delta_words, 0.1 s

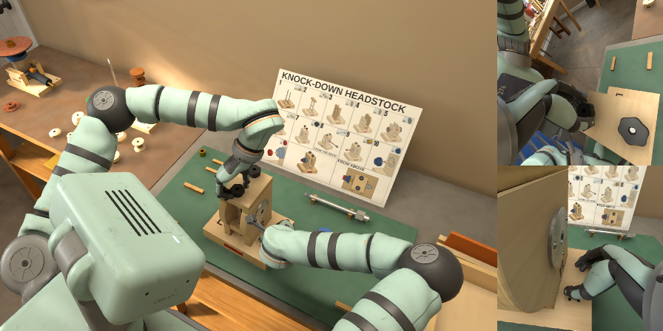R 26 838 526, -47 82 32, 75 18 64, 40, tips 13 13 105, 20 65 105, 5 66 105. L -48 664 538, 20 98 9, 89 -22 40, 27, tips 13 -19 104, 21 -59 106, 5 -59 105. Base. Camera 908, -2 74 68, 100 3 0

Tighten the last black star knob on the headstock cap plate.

R right 1 down 5 tipnear 1 open 4t500499500i500500500m498508503 L away 1 cw 27 close 15t500485496i499510498m500507498 B500500500
